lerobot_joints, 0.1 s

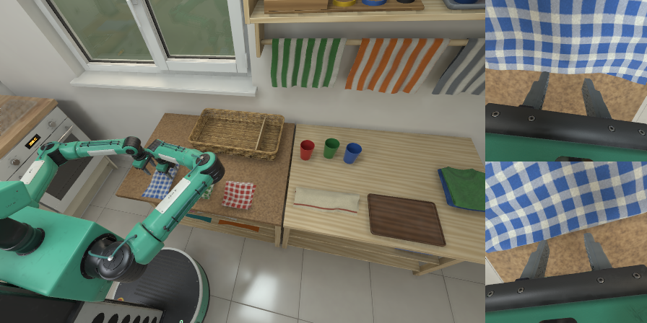R joints 94 26 -107 99 91 -74 -15, 569 -72 50, 0 0 -100, 100 -3 0, 51. L joints 82 26 -91 99 82 -86 -19, 568 63 52, 1 -1 -100, -100 3 -1, 48. Torso joints 543. Base. Camera 31 -718 1038, 55 23 -80, 24 -97 -11
{"right_j1.pos": 93.7, "right_j2.pos": 25.8, "right_j3.pos": -107.0, "right_j4.pos": 99.0, "right_j5.pos": 90.7, "right_j6.pos": -74.0, "right_j7.pos": -15.5, "right_grip.pos": 46, "left_j1.pos": 81.9, "left_j2.pos": 26.4, "left_j3.pos": -91.4, "left_j4.pos": 98.7, "left_j5.pos": 81.7, "left_j6.pos": -85.8, "left_j7.pos": -19.2, "left_grip.pos": 44, "t1.pos": 542.5, "forward.pos": 0.0, "left.pos": 0.0, "turn_left.pos": 0.0}

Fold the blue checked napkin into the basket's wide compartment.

{"right_j1.pos": 93.5, "right_j2.pos": 25.7, "right_j3.pos": -106.9, "right_j4.pos": 98.6, "right_j5.pos": 90.2, "right_j6.pos": -73.8, "right_j7.pos": -18.6, "right_grip.pos": 46, "left_j1.pos": 81.7, "left_j2.pos": 26.4, "left_j3.pos": -91.2, "left_j4.pos": 99.0, "left_j5.pos": 81.4, "left_j6.pos": -85.9, "left_j7.pos": -16.0, "left_grip.pos": 44, "t1.pos": 542.6, "forward.pos": 0.0, "left.pos": 0.1, "turn_left.pos": 0.0}
